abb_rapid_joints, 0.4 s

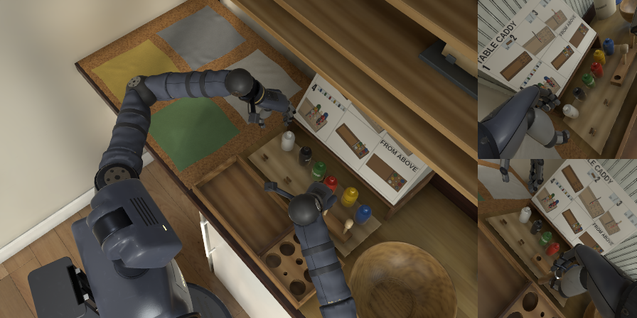R joints 84 24 -72 107 -120 83 -130, 523 16 158, 1 0 -100, 87 50 1, 11, tips 16 33 124, 23 59 125, 6 59 125, -10 43 56, -22 42 51. L joints 76 62 -56 107 73 -79 26, 557 288 182, 0 0 -100, -97 26 0, 55, tips 15 -12 124, 21 -81 125, 4 -81 125, -13 -82 122, -27 -84 109. Torso joints 698. Base. Camera 113 -374 1332, 22 45 -87, 90 -44 0
T_ROB_R: MoveAbsJ [84.1,23.8,-71.7,107.1,-119.7,83.0,-130.2], vmax, fine, tool0;
T_ROB_R: g_MoveTo 10.9;
T_ROB_R: Set_thumb [15.6,33.4,124.1];
T_ROB_R: Set_index [23.4,59.0,125.4];
T_ROB_R: Set_middle [6.1,59.5,125.3];
T_ROB_R: Set_ring [-10.0,42.9,55.9];
T_ROB_R: Set_little [-22.0,42.1,50.5];
T_ROB_L: MoveAbsJ [75.8,62.3,-55.9,107.0,73.3,-79.1,26.0], vmax, fine, tool0;
T_ROB_L: g_MoveTo 54.8;
T_ROB_L: Set_thumb [14.5,-11.5,124.0];
T_ROB_L: Set_index [21.1,-81.3,125.0];
T_ROB_L: Set_middle [4.1,-81.4,125.2];
T_ROB_L: Set_ring [-12.7,-82.3,121.7];
T_ROB_L: Set_little [-27.3,-84.0,109.0];
Set_torso [698.2];
Set_base [0.0,0.0,0.0];

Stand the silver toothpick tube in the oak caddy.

T_ROB_R: MoveAbsJ [83.0,35.4,-69.3,121.1,-116.2,84.9,-128.0], vmax, fine, tool0;
T_ROB_R: g_MoveTo 0.0;
T_ROB_R: Set_thumb [17.6,53.4,117.1];
T_ROB_R: Set_index [21.5,49.2,122.1];
T_ROB_R: Set_middle [5.7,48.5,120.4];
T_ROB_R: Set_ring [-10.1,43.2,55.8];
T_ROB_R: Set_little [-21.7,42.1,50.5];
T_ROB_L: MoveAbsJ [76.1,62.2,-55.8,107.0,73.4,-79.3,26.0], vmax, fine, tool0;
T_ROB_L: g_MoveTo 55.2;
T_ROB_L: Set_thumb [14.6,-11.3,124.0];
T_ROB_L: Set_index [21.0,-81.2,125.0];
T_ROB_L: Set_middle [4.1,-81.6,125.3];
T_ROB_L: Set_ring [-12.6,-81.8,121.7];
T_ROB_L: Set_little [-27.3,-83.2,109.0];
Set_torso [696.5];
